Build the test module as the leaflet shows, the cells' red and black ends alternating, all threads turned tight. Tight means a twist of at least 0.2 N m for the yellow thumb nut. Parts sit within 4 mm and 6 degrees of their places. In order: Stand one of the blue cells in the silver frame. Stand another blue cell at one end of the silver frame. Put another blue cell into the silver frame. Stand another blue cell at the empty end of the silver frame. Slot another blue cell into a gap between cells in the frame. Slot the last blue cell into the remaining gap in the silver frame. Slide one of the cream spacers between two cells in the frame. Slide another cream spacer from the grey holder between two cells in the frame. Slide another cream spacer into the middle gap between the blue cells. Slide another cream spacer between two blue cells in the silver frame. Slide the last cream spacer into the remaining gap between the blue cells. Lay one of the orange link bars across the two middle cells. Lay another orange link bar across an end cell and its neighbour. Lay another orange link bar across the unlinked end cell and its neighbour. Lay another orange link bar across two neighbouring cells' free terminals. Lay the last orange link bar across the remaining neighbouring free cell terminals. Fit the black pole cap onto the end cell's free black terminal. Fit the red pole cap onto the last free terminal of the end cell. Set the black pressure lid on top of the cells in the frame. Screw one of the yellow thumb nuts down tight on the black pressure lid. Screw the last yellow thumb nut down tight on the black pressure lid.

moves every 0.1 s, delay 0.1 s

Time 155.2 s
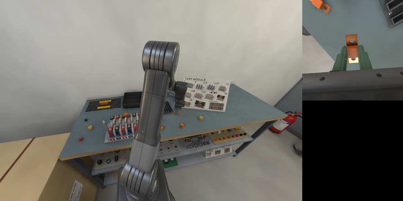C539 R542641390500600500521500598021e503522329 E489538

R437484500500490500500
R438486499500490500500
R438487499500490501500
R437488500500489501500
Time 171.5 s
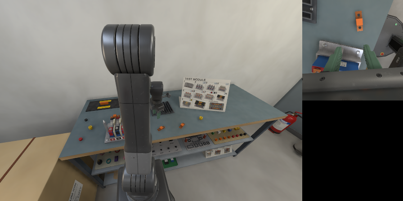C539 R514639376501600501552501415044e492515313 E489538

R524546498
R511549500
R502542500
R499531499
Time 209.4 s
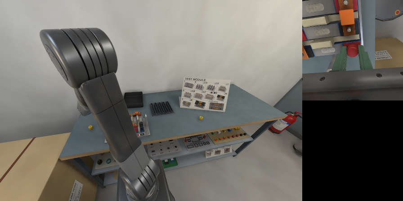C539 R431643354500600500516500401022e466515304 E489538

R500500500
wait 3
R501500499500500500510
R501500499500500500509
hold
hold
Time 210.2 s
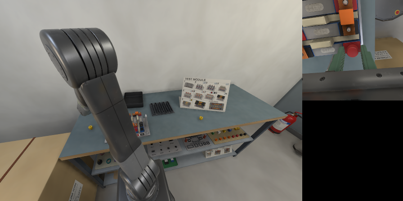C539 R431643354500600500516500401032e466515304 E489538

R501499500
R501491500
R500480501
R496473508500496500500
R491470518500491499540
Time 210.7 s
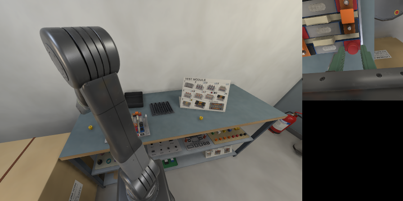C539 R431638354500600500517500401031e470514301 E489538

R484477532501485499540
R477486544501479498540
R473496551501476498540
R473503553501475498540
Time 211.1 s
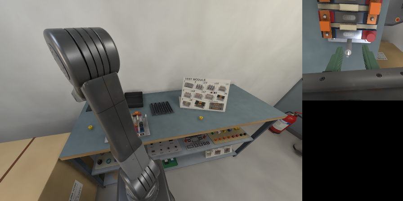C539 R422629370502600501542500409061e462518310 E489538

R474507552501475498533
R474509551502476499500
R474511550502476499500
R473513550503475499500
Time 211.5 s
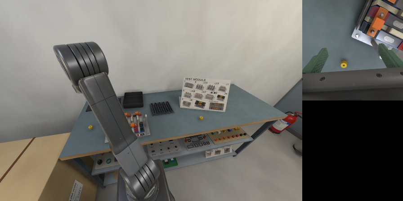C539 R410633392504600503572499431104e449528326 E489538

R473515550503476499500
R474515550502476499500
R474516549502476500500
R474517549503476500500
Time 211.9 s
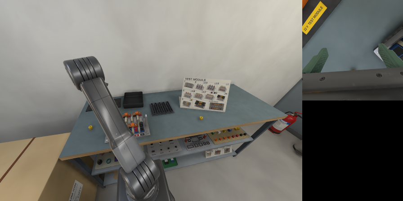C539 R398640414504600507592499461104e438543341 E489538

R474517549503476500500
R474518549503477500500
R475518547503477501500
R476518544503478501500
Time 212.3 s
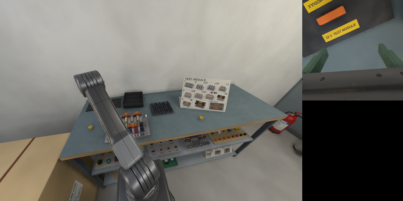C539 R386648436501599511600499496104e429564354 E489538

R481514536502483501500
R486510525502488501500
R493504513501493501500
R498500503
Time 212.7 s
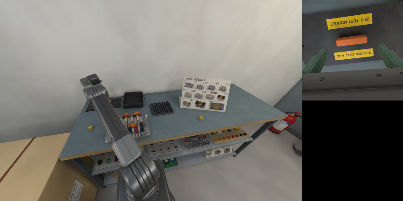C539 R379654450498599513598500519104e425582362 E489538

hold
hold
hold
hold
